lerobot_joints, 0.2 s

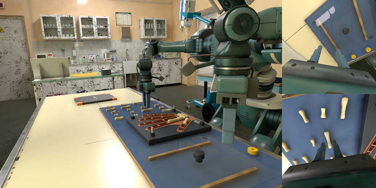R joints 94 51 -111 112 85 -72 57, 416 -219 775, 1 0 -100, -7 100 0, 24. L joints 95 63 -95 89 -88 89 -21, 488 384 869, 0 0 -100, -72 -69 0, 46. Torso joints 292. Base. Camera 783 657 1034, -35 -91 -21, -93 37 -4
{"right_j1.pos": 93.8, "right_j2.pos": 51.4, "right_j3.pos": -110.6, "right_j4.pos": 112.0, "right_j5.pos": 85.2, "right_j6.pos": -72.4, "right_j7.pos": 56.8, "right_grip.pos": 21, "left_j1.pos": 94.6, "left_j2.pos": 63.1, "left_j3.pos": -94.7, "left_j4.pos": 88.7, "left_j5.pos": -87.8, "left_j6.pos": 89.2, "left_j7.pos": -20.5, "left_grip.pos": 42, "t1.pos": 292.3, "forward.pos": 0.0, "left.pos": 0.0, "turn_left.pos": 0.0}

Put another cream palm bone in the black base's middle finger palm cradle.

{"right_j1.pos": 93.1, "right_j2.pos": 51.4, "right_j3.pos": -110.8, "right_j4.pos": 111.8, "right_j5.pos": 84.6, "right_j6.pos": -71.8, "right_j7.pos": 57.0, "right_grip.pos": 21, "left_j1.pos": 94.6, "left_j2.pos": 63.0, "left_j3.pos": -94.7, "left_j4.pos": 88.7, "left_j5.pos": -87.8, "left_j6.pos": 89.2, "left_j7.pos": -20.5, "left_grip.pos": 42, "t1.pos": 292.3, "forward.pos": 0.0, "left.pos": 0.0, "turn_left.pos": 0.0}
